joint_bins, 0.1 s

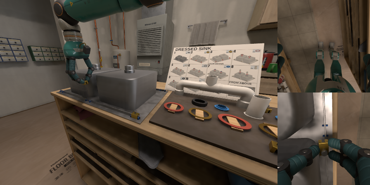R joints 106 41 -93 50 -74 84 106, 631 -193 109, 1 -4 -100, -24 97 -4, 13, tips 0 -15 145, 12 15 146, -12 15 146. L joints 122 46 -66 77 -68 110 -26, 468 71 349, 0 0 -100, 0 -100 0, 126, tips 0 75 145, 12 -74 147, -12 -74 147. Torso joints 467. Base. Head -46 20. Camera 172 -67 197, 65 -67 -34, -72 -70 0

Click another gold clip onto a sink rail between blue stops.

126 129 128 131 127 126 130 0 128 128 128 128 128 128 128 128 128 128 128 128 128 128 128 128 255 128 128 128 128 128 128 128 128 128 128 128 128 128 128 128
